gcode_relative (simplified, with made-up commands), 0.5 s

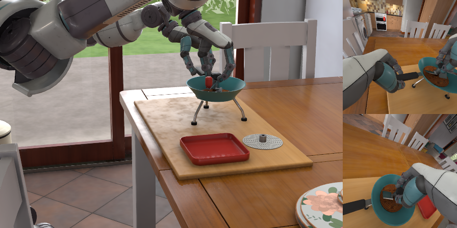R 668 -261 935, 0 -1 -100, 43 -91 1, 22, tips 20 37 152, 35 79 155, 8 79 155. L 743 -99 901, -25 -56 -79, -91 41 0, 20, tips 21 -37 153, 30 -78 154, 6 -77 155. Camera -465 -1500 1406, 58 74 -34, 79 -61 1

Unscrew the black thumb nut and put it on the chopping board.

T1 G91 G1 X0.6 Y0.0 Z-0.2 A0.3 B-0.2 C-3.5 S35.0
T1 M100 (thumb) 0.0 -9.8 0.7
T1 M100 (index) -0.1 7.2 -0.1
T1 M100 (middle) 0.5 9.6 0.1
T2 G91 G1 X0.1 Y0.2 Z0.0 A0.0 B0.0 C0.0 S29.4
T2 M100 (thumb) -0.4 6.2 0.4
T2 M100 (index) 0.4 -5.4 0.2
T2 M100 (middle) -0.2 -5.4 -0.3
